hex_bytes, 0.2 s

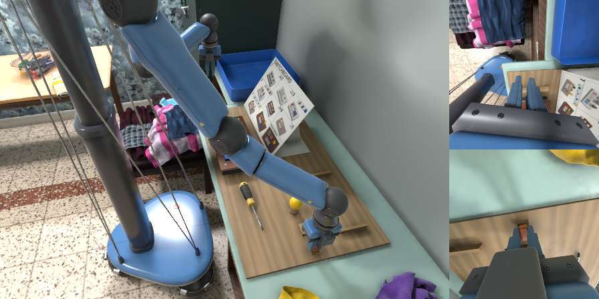R 278 841 446, 0 100 0, -97 0 -25, 16. L -65 688 1232, 0 100 0, 100 0 -1, 13. Base. Camera 1681, 0 69 72, 100 0 0

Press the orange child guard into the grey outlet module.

7FA7FE747800800800FF2800800800800800800DB5800800800
